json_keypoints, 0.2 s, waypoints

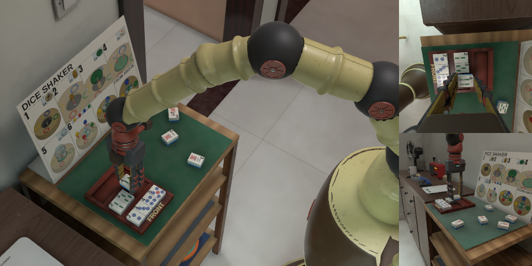R 678 181 81, 1 1 -100, 98 -17 1, 41. Camera 197 887 1396, 23 -56 -79, -90 -42 4
{"arm": {"points": [676.9, 180.6, 200.8, 648.3, 186.8, 80.4, 708.5, 176.1, 81.1]}}

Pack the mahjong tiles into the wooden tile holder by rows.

{"arm": {"points": [668.6, 178.1, 195.2, 642.0, 182.4, 75.0, 696.6, 173.7, 75.4]}}
